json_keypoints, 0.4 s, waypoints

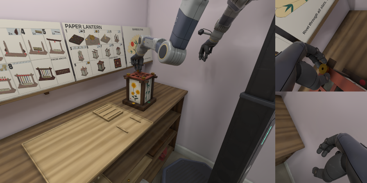R 303 -198 328, 0 0 -100, 83 -56 0, 34, tips 15 23 125, 24 71 126, 6 71 125, -10 40 67, -21 39 60. L 565 161 230, 0 0 -100, -99 14 0, 22, tips 18 -28 124, 26 -66 126, 6 -63 124, -10 -42 57, -22 -42 51. Base. Camera -256 693 498, 76 -49 -41, -53 -85 3
{"right": {"points": [302.8, -197.6, 447.7, 280.7, -183.0, 327.6, 325.2, -213.0, 327.7], "thumb": [14.9, 22.6, 124.6], "index": [23.8, 71.3, 125.5], "middle": [6.3, 71.2, 125.1], "ring": [-9.8, 40.2, 66.6], "little": [-21.2, 39.2, 59.9]}, "left": {"points": [564.7, 160.4, 350.2, 544.0, 163.6, 230.2, 585.4, 157.5, 230.2], "thumb": [18.2, -27.6, 123.8], "index": [26.1, -65.9, 126.0], "middle": [5.6, -63.1, 124.3], "ring": [-9.7, -41.6, 56.7], "little": [-21.6, -41.7, 51.2]}, "base": [0.0, 0.0, 0.000]}

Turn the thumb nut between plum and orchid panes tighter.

{"right": {"points": [303.5, -198.6, 447.7, 281.0, -183.4, 327.7, 325.4, -213.7, 327.6], "thumb": [15.0, 22.8, 124.6], "index": [23.7, 70.9, 125.5], "middle": [6.3, 70.7, 125.0], "ring": [-10.1, 40.2, 66.1], "little": [-21.1, 38.9, 58.8]}, "left": {"points": [565.5, 160.4, 351.2, 540.6, 149.0, 231.3, 590.0, 171.5, 231.2], "thumb": [16.1, -22.4, 124.3], "index": [24.6, -72.0, 125.0], "middle": [6.1, -71.6, 125.4], "ring": [-9.6, -39.4, 63.1], "little": [-21.2, -39.9, 56.9]}, "base": [0.0, -0.1, 0.000]}
